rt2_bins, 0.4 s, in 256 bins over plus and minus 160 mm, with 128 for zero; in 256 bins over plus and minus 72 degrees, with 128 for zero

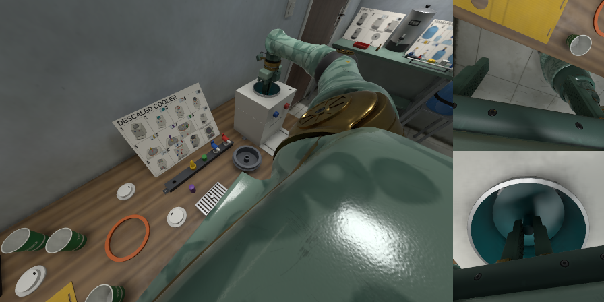R 346 -710 242, 0 0 -100, -16 -99 0, 15. L 301 415 347, 1 0 -100, 0 -100 0, 110. Base. Camera 90 -59 670, 36 -47 -80, -79 -61 0

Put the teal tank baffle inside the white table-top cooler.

0 128 127 113 128 128 128 252 128 128 128 128 128 128 0 128 128 128
